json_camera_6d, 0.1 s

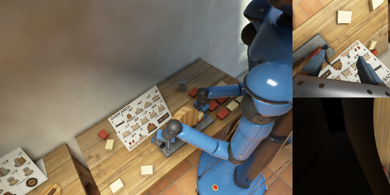R 395 118 1306, 16 65 74, -56 -56 61, 78. L 77 258 1028, -24 53 81, -96 -27 -12, 78. Base. Camera 1194, -16 -65 -74
{"right": {"position": [0.395, 0.118, 1.306], "rotation": [-0.813, 0.515, -0.271, -0.558, -0.559, 0.613], "gripper": 0.078}, "left": {"position": [0.077, 0.258, 1.028], "rotation": [-0.156, 0.807, -0.569, -0.957, -0.266, -0.116], "gripper": 0.078}, "base": [0.000, 0.000, 0.000]}

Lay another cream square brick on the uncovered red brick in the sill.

{"right": {"position": [0.391, 0.103, 1.290], "rotation": [-0.813, 0.515, -0.271, -0.558, -0.559, 0.613], "gripper": 0.078}, "left": {"position": [0.077, 0.258, 1.028], "rotation": [-0.156, 0.807, -0.569, -0.957, -0.266, -0.116], "gripper": 0.078}, "base": [0.000, 0.000, 0.000]}
